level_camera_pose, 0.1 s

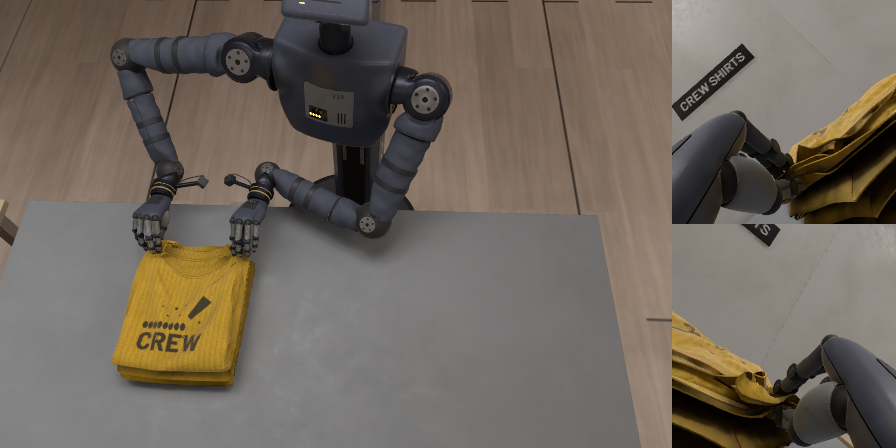R -508 1294 646, -5 54 -84, -13 -84 -53, 1, tips 10 36 123, 22 48 125, 10 54 129, -13 48 122, -28 49 109. L -298 1294 633, -15 56 -82, 23 82 52, 1, tips 18 -37 125, 21 -54 127, 5 -52 127, -13 -47 122, -28 -49 109. Base. Camera 2179, -3 88 48, 100 4 0
R373824411495554416487416447001t500500500i500500500m500500500r500500500l500500500 L426824408485556418523582552001t500500500i500500500m500500500r500500500l500500500 B500500500

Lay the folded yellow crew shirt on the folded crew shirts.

R373823411495554416487417447000t507521492i498492496m495491494r500504501l499505501 L426824408485556419523582552000t500476489i499514494m500505496r500495500l499495501
